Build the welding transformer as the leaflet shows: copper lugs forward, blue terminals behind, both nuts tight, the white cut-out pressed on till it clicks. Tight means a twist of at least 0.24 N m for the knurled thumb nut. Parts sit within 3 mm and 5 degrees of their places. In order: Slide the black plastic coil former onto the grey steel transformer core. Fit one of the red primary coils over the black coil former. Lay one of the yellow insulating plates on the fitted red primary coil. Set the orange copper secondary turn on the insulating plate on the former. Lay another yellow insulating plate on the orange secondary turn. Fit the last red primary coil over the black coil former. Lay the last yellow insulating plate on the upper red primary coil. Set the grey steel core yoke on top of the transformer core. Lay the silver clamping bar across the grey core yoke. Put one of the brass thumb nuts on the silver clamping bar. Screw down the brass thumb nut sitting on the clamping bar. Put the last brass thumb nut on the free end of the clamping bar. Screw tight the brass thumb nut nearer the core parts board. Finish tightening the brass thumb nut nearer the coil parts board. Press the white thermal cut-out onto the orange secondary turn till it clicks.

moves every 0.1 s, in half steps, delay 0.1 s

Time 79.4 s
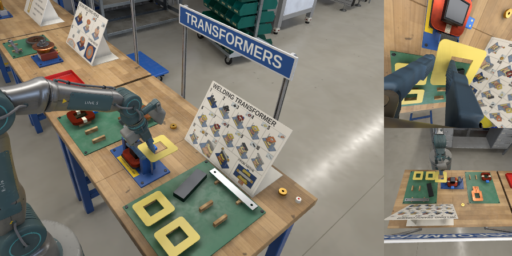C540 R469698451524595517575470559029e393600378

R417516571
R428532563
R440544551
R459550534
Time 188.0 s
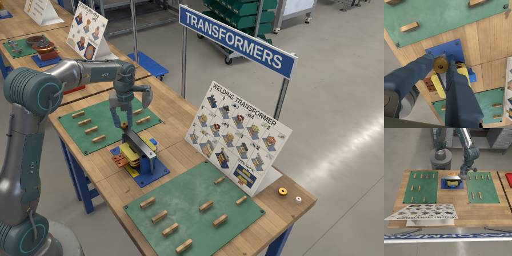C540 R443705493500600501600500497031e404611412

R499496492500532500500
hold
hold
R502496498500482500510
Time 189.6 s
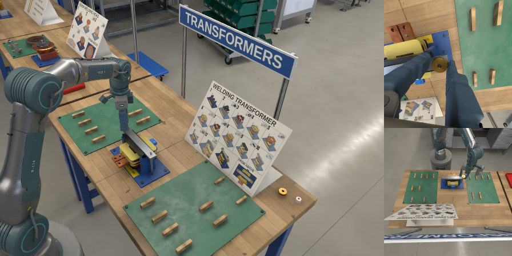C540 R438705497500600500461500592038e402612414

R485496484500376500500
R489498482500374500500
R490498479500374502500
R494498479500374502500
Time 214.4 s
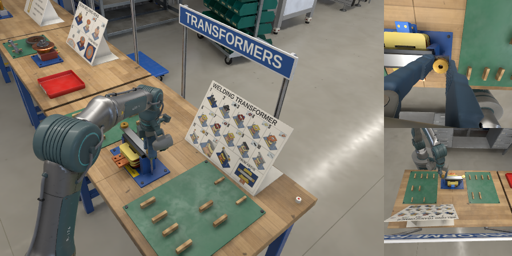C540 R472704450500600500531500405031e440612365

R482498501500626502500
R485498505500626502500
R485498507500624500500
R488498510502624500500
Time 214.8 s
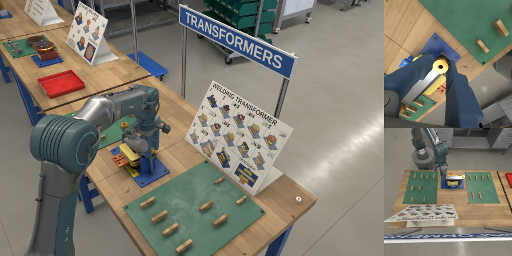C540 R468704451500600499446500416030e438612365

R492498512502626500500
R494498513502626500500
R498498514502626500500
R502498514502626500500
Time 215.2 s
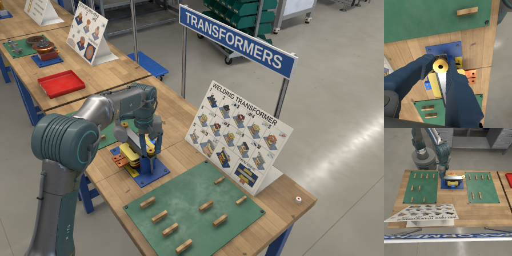C540 R467704453500600499401500489030e438613367

R506498513502626500500
R510498510502624498500
R512498508502624498500
R515498505502626498500
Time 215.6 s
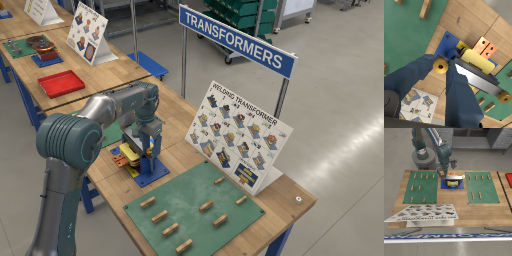C540 R468704456499600500428500570030e439615370

R516498501500626498500
R516498497500626498500
R517498495500624498500
R515498491500624498500
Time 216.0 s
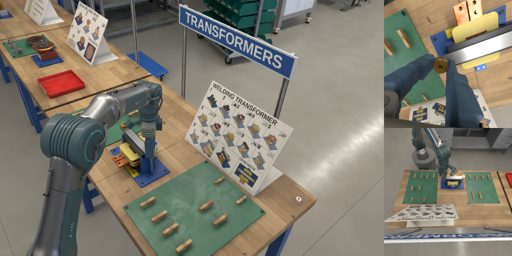C540 R471704458499600500509500600030e441616371

R514498487500626498500
R511498484500626498500
R509498482498624498500
R505498481498624498500
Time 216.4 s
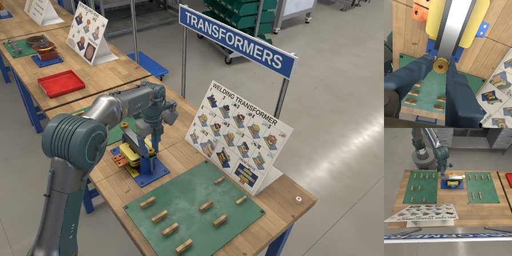C540 R474704456500600501583500556030e441615370

R501498482500618498500
R500496486500576500500
R499496492500530500500
hold
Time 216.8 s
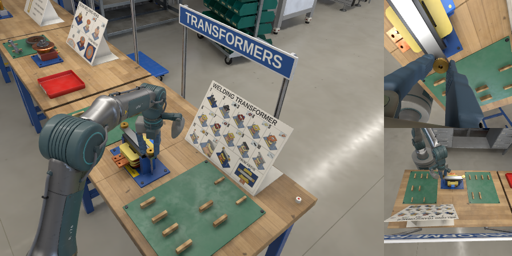C540 R474704453500600500598500482030e441614368

hold
R502496498498484500510
R504496501500464500507
R503496508500428500500
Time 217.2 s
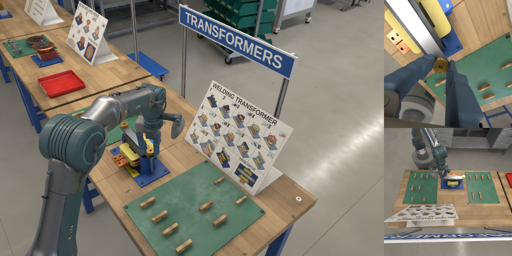C540 R474704453500600500599500485030e441614368

R500498512500396500500
R493500516500378500500
R489498516500374500500
R486496511500374500500
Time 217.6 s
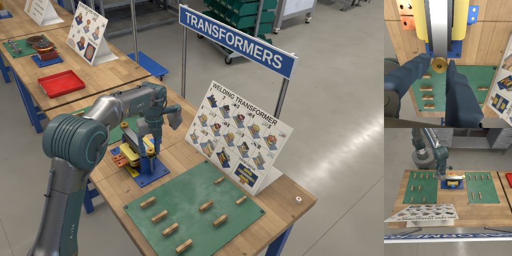C540 R474704456500600500588500547037e442616370

R483496507500374500500
R482496503500374502500
R482496499500374502500
R481498495500374502500
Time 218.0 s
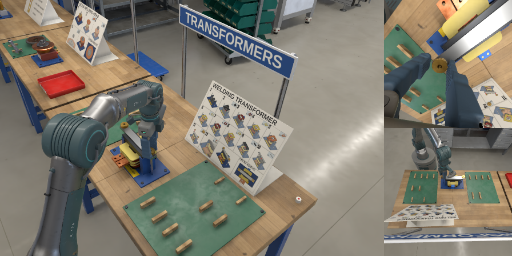C540 R471704458500600500518500598037e441616371

R480498491500376500500
R481498487500376500500
R485496484500374502500
R491496481500374502500
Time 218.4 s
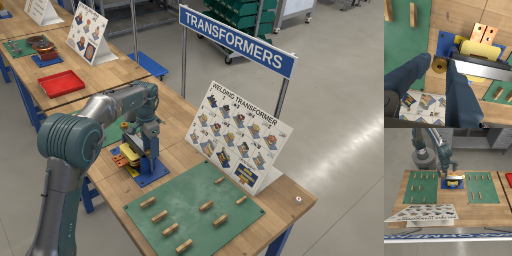C540 R467704457501600500436500577037e439615370

R495498481500376500500
R496496478500376500500
R500496478500374500500
R506496479500374500500
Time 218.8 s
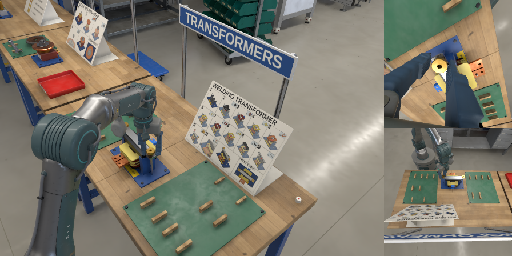C540 R466704454500600500400500499037e438613367

R509498480498374500500
R511498484498374500500
R514498487500376500500
R519496491500376500500
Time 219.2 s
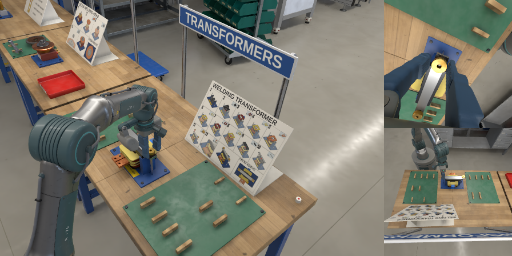C540 R467704450500600500438500421037e438612365

R519496493500374500500
R520498499500374500500
R519498503500374500500
R516496507500376500500
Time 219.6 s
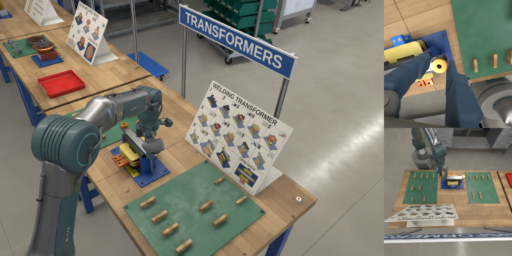C540 R471704449500600500522500402037e440612365

R512496508500384500500
R507498505500424500500
R504498499502468500500
hold
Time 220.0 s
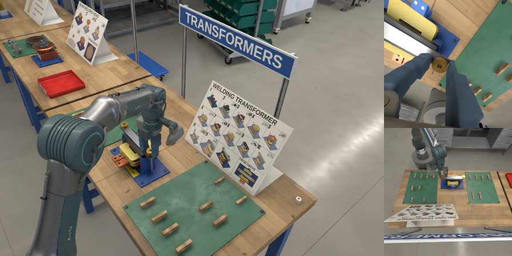C540 R474704451500600499583500444037e441613367

hold
R496498499500516500487
R491498497500538500500
R489498494500574500500
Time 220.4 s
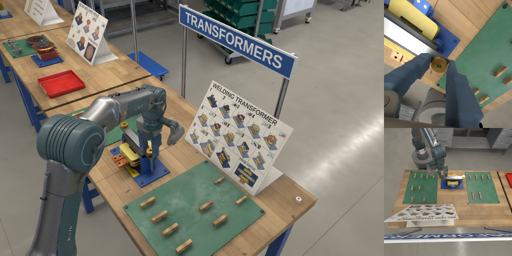C540 R474704451500600500583500444037e441613366

R488496488500604500500
R484496491500622500500
R483496493500626500500
R483496497500626500490
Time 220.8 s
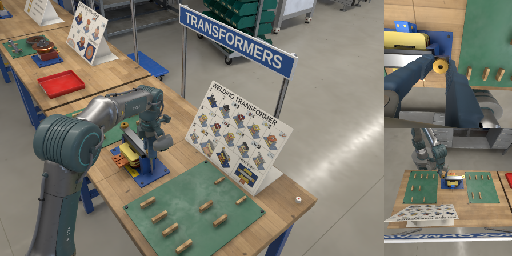C540 R472704450500600500531500405031e440612365

R484496501500624500500
R485496505500624500500
R485496507502626500500
R488496510502626500500
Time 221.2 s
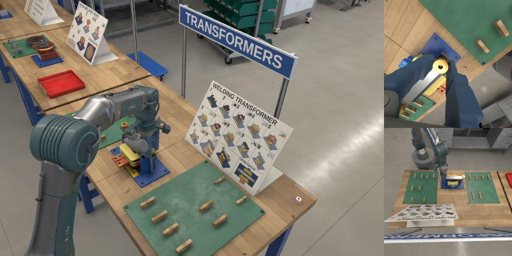C540 R468704451500600499437500422031e438612365

R492496512502626500500
R496496513502626500500
R498496514502626500500
R502496514502624500500
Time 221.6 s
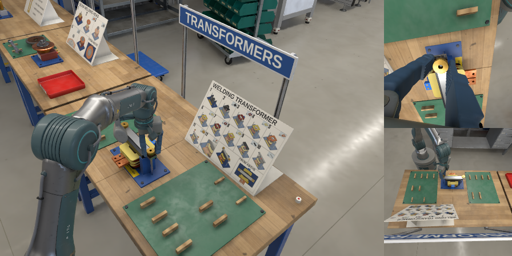C540 R466704453500600499401500489031e438613367

R506496513502624500500
R510496510502626498500
R512496508502626498500
R515496505502626498500
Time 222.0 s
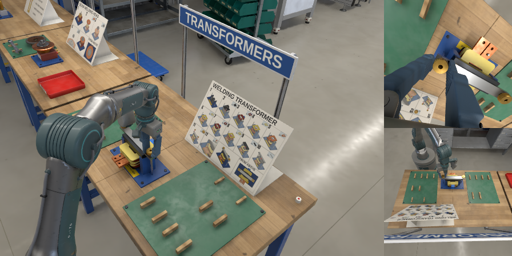C540 R467704456499600500428500570031e439615370

R516496501500624498500
R516496497500624498500
R517496495500626498500
R514496489500626498500
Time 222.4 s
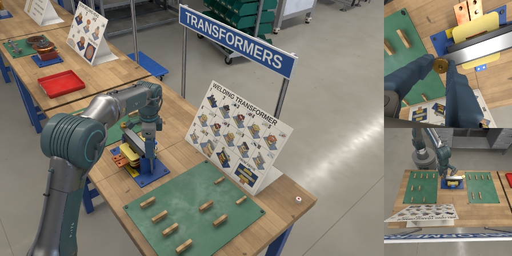C540 R471705458499600500508500600031e441616371

R514496487500626498500
R511496484498624498500
R509496482500624498500
R505496481500624498500
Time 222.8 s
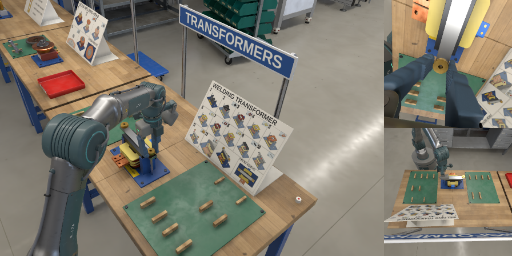C540 R474705456500600500583500556031e441615370

R501496482500618500500
R500496486498576500500
R499496492498532500500
hold
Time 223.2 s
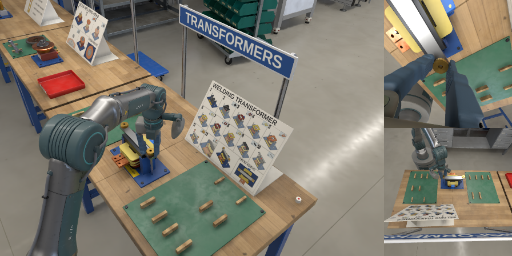C540 R474705453500600500599500484031e441614368

R499496496500500500500
R500496498500496500510
R502496500500484500507
R504496501500464500500
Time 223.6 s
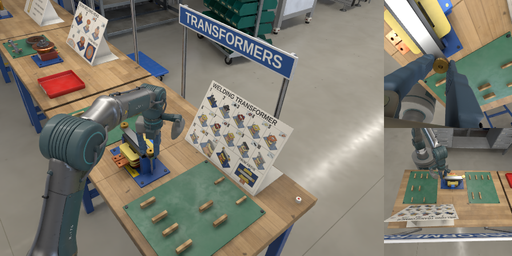C540 R474705453500600500598500482031e441614368

R503496508500428500500
R498498513500396500500
R493498516500378500500
R488498514500374500500
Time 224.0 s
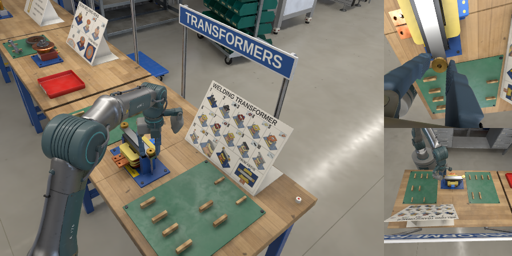C540 R475704455500600499596500527038e442615370

R486496511500374502500
R483498507500374502500
R482496503500376502500
R482498499500376500500
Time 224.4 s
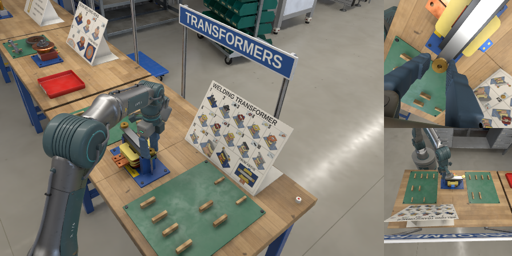C540 R472704458500600500539500592038e441616371

R481496495500374500500
R480498491500374502500
R481496487500374502500
R485496484500376502500
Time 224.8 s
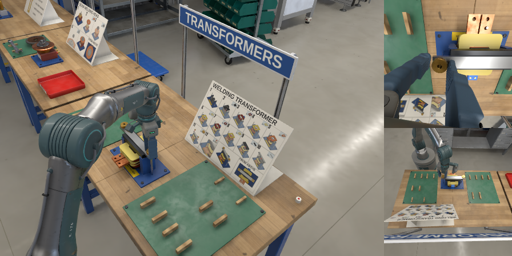C540 R468704458500600500454500589038e439615371

R489496482500376500500
R494498479500374500500
R498498478500374500500
R502496477500374502500
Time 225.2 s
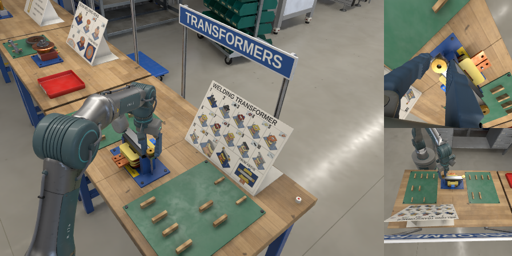C540 R466705455500600500402500520038e438613368

R505496481500376500500
R509496482500376500500
R511498484500374500500
R516498485498374500500
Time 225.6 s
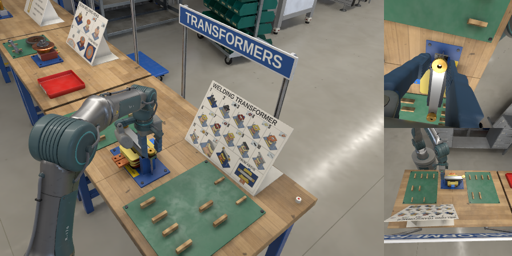C540 R467704451500600501422500437038e438612365

R518498489500374500500
R519496493500376500500
R518496499500376500500
R517498503500374498500
